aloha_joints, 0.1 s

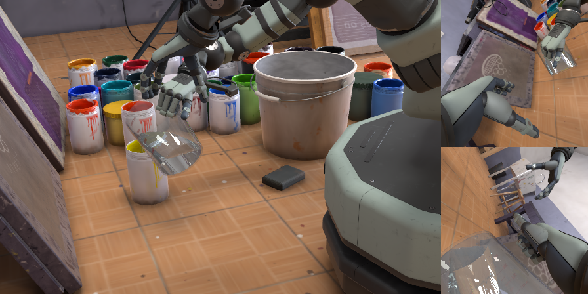R joints 93 7 31 52 -44 -31 -80, 598 56 235, 24 49 -84, -14 87 47, 0, tips 56 80 66, 19 38 54, 4 37 50, -11 35 44. L joints 151 34 37 126 47 4 -10, 479 195 365, 0 0 -100, -100 0 0, 81, tips 13 10 103, 18 -89 104, 3 -89 105, -11 -90 102. Torso joints 54. Camera -35 1045 710, 42 -81 -41, -90 -44 -4
[2.641, 0.597, 0.637, 2.190, 0.818, 0.070, -0.173, 1.00, 0.013, 0.010, 0.103, 0.018, -0.089, 0.104, 0.003, -0.089, 0.105, -0.011, -0.090, 0.102, 1.623, 0.124, 0.534, 0.910, -0.766, -0.538, -1.395, 0.00, 0.056, 0.080, 0.066, 0.019, 0.038, 0.054, 0.004, 0.037, 0.050, -0.011, 0.035, 0.044, 0.054]

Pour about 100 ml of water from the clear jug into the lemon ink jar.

[2.641, 0.597, 0.637, 2.191, 0.818, 0.071, -0.172, 1.00, 0.013, 0.010, 0.103, 0.018, -0.089, 0.104, 0.003, -0.089, 0.105, -0.011, -0.090, 0.102, 1.630, 0.124, 0.532, 0.915, -0.764, -0.539, -1.392, 0.00, 0.054, 0.080, 0.067, 0.019, 0.039, 0.052, 0.005, 0.039, 0.048, -0.011, 0.038, 0.042, 0.055]
